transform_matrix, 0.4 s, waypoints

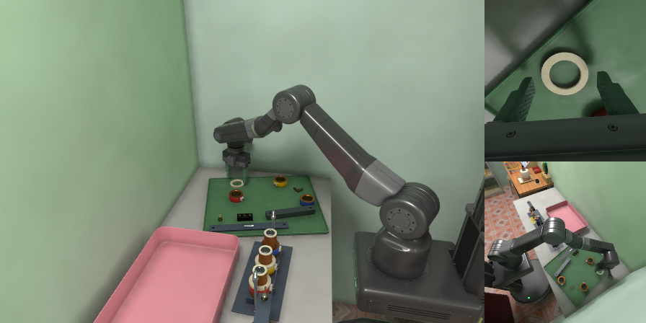R 632 -400 40, 1 0 -100, -93 36 0, 72. Base. Camera 313 818 795, 21 -86 -48, -97 -22 -3
matrix: -0.360 -0.933 0.005 0.632 -0.933 0.360 0.002 -0.400 -0.003 -0.004 -1.000 0.040; gripper: 0.072
base: 0.000 0.000 0.000

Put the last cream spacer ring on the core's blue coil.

matrix: -0.360 -0.933 0.000 0.633 -0.933 0.360 -0.005 -0.399 0.005 -0.002 -1.000 0.021
